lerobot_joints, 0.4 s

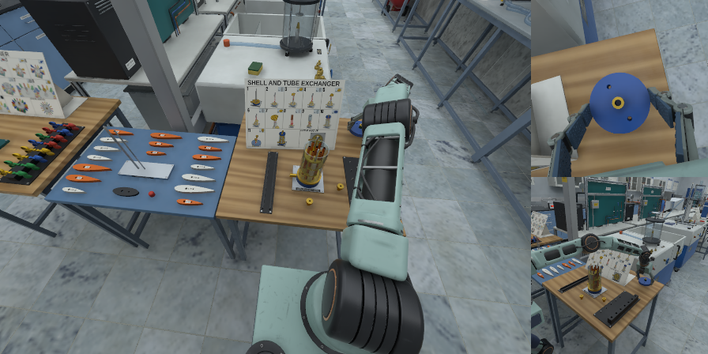R joints 10 75 -28 38 43 53 -38, 791 -220 69, 38 2 -93, 6 -100 0, 99. Torso joints 377. Base. Camera -7 143 704, 58 7 -81, 12 -99 0
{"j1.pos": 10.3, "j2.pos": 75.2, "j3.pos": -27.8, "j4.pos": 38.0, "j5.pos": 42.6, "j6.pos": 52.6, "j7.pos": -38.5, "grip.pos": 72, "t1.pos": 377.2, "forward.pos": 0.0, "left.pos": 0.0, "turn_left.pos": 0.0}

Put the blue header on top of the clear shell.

{"j1.pos": 14.1, "j2.pos": 66.1, "j3.pos": -19.4, "j4.pos": 43.8, "j5.pos": 40.4, "j6.pos": 62.6, "j7.pos": -68.8, "grip.pos": 64, "t1.pos": 377.3, "forward.pos": 0.0, "left.pos": 0.0, "turn_left.pos": 0.0}
